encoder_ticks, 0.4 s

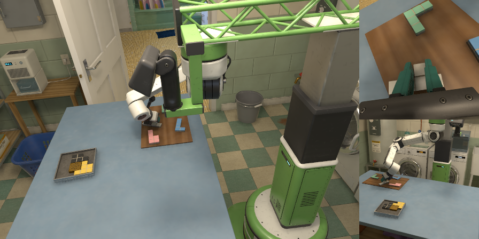R joints 98 75 -113 106 -147 100 128, 550 -411 874, -26 -65 -71, -93 37 0, 25. Torso joints 492. Base. Camera 452 750 1693, -2 -81 -59, -99 8 -7
3160,2904,760,3250,379,3185,3508,25,492,0,0,2048

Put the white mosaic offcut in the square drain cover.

3150,2939,765,3275,409,3189,3512,0,493,0,0,2048
